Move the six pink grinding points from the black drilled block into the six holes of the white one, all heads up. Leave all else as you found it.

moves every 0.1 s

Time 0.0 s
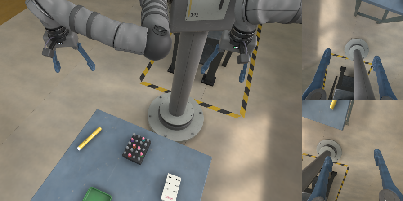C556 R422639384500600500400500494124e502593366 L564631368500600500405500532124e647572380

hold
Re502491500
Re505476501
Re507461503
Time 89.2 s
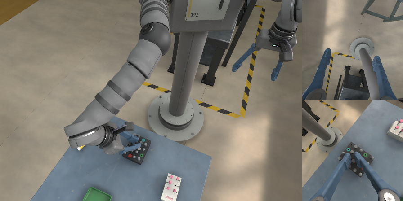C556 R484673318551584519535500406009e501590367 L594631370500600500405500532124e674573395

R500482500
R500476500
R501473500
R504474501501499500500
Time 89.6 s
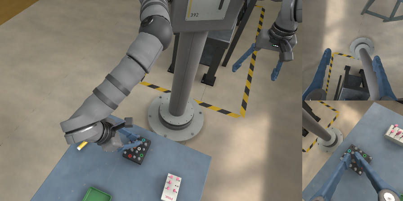C556 R484666318551584519535500406009e502584367 L594631370500600500405500532124e674573395

R507478503501497500500
R515485506501495499500
R521492509500493499500
R526498511500492500500
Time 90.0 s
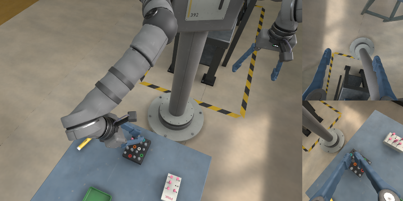C556 R488660320550584521539500408009e505580368 L594631370500600500405500532124e674573395

R527502511500492500500
R523507509500494500500
R516512507501495500500
R509517504
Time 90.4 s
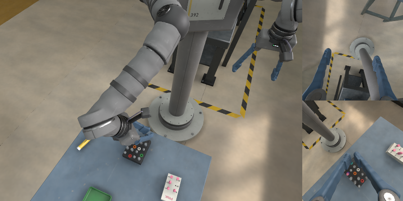C556 R496661323548584525546500411009e513579369 L594631370500600500405500532124e674573395

R504519502
R501517500
R500512500
R499507500
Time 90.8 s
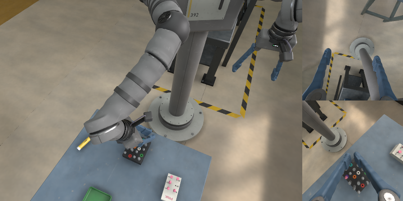C556 R497667323548584527548501412009e513583368 L594631370500600500405500532124e674573395

hold
R500501500
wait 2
R500501500
R500503499
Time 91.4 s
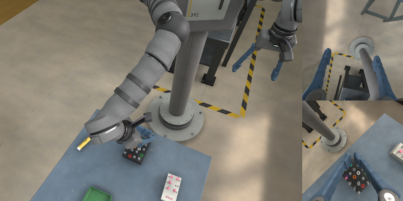C556 R497668323548584526548501412009e514583368 L594631370500600500405500532124e674573395

R500505499500501500500
R499506499
hold
hold
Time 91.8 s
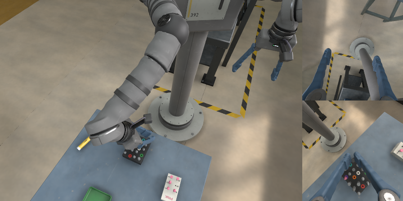C556 R497670323548584526547501412009e513585368 L594631370500600500405500532124e674573395

hold
hold
R500504500
R500508500
R500511500
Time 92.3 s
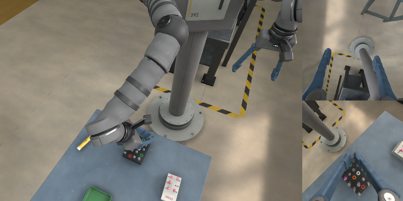C556 R497671323548584526547501412009e513585368 L594631370500600500405500532124e674573395

R500510500500500500503
hold
hold
hold
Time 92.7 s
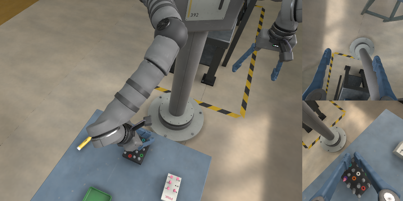C556 R497673323548584526547501412012e513587368 L594631370500600500405500532124e674573395

hold
hold
hold
hold
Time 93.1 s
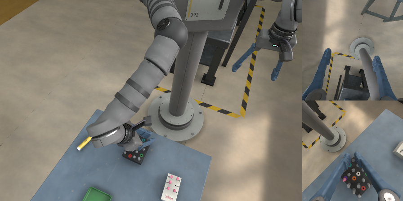C556 R497673323548584526547501412012e513587368 L594631370500600500405500532124e674573395

R500498500
R500494500
R500488500499500500500
R500484500498499500497
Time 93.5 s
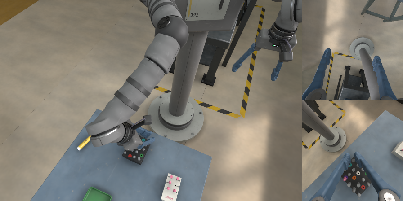C556 R497671323548584525547500412012e513586368 L594631370500600500405500532124e674573395

R498483500495498500500
R496485500491495501500
R493490501484493502500e516477507
R491495500478490503500
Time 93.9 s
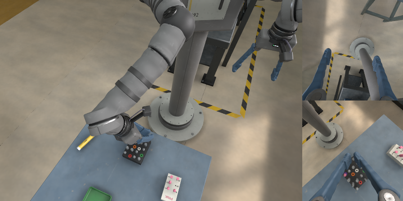C556 R496666323546587517552489415008e517580369 L594631370500600500405500532124e674573395

R489500500472487505500
R487502499468484507500
R486502499466482510500
R484501498465481512500
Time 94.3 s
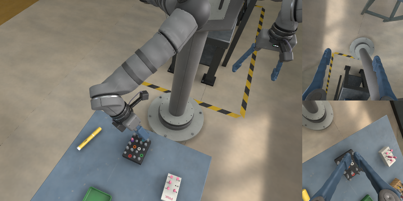C556 R491667323538592491568466435008e526572374 L594631370500600500405500532124e674573395

R484501498465481514500e523484513
R485500497465482515500e514478512
R485499497466482517500e505474511
R486499497467483518500e499475509
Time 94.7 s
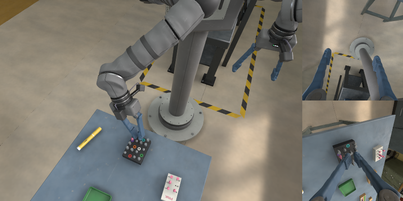C556 R486667322527588460586459468008e532565378 L594631370500600500405500532124e674573395

R487498497468483521500e495479506
R487497498468484522500e499491503
R488496498470486523500e499499500
R488497499472488523500e504513496
